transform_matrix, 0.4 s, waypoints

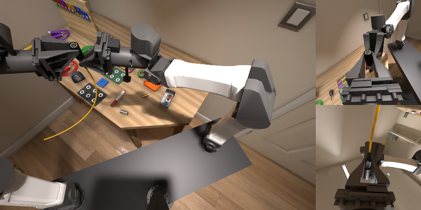R 386 81 404, 30 94 18, -94 33 -14, 17. L 377 80 460, -1 -97 -25, -98 5 -17, 22. Camera 16 -23 689, 46 -17 -87, -35 -94 0
right matrix: 0.186 -0.936 0.300 0.386 0.128 0.326 0.937 0.081 -0.974 -0.136 0.180 0.404; gripper: 0.017
left matrix: -0.175 -0.985 -0.006 0.377 -0.244 0.049 -0.969 0.080 0.954 -0.168 -0.248 0.460; gripper: 0.022

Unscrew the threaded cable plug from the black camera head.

right matrix: 0.177 -0.475 0.862 0.384 0.106 0.880 0.463 0.081 -0.978 0.010 0.206 0.404; gripper: 0.014
left matrix: -0.180 -0.984 -0.010 0.377 -0.247 0.055 -0.968 0.081 0.952 -0.172 -0.253 0.460; gripper: 0.012
